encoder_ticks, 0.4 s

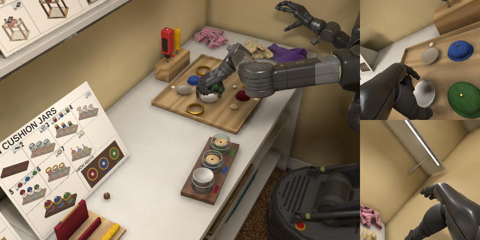R joints -20 10 16 141 2 -18 4, 411 -322 182, 89 -22 -41, 44 9 90, 96, tips 15 -12 123, 21 106 124, 4 106 125, -13 107 122, -28 104 102. L joints 86 35 -101 96 -137 80 -79, 558 182 29, 2 1 -100, -87 -49 -2, 50, tips 15 -2 124, 15 -91 126, 6 -43 75, -10 -40 66, -22 -39 59. Torso joints 263. Base. Camera 43 1491 1025, 34 -70 -63, -90 -44 0
1825,2163,2230,3655,2066,1844,2093,96,15,-12,123,21,106,124,4,106,125,-13,107,122,-28,104,102,3029,2444,896,3145,488,2959,1150,50,15,-2,124,15,-91,126,6,-43,75,-10,-40,66,-22,-39,59,263,0,0,2048

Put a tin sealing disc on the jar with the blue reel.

1825,2163,2230,3654,2066,1845,2093,96,15,-12,123,21,106,124,4,106,125,-13,107,122,-28,104,102,3023,2442,893,3140,482,2953,1153,47,15,-6,124,15,-90,125,6,-43,74,-10,-40,65,-21,-39,59,263,0,0,2048
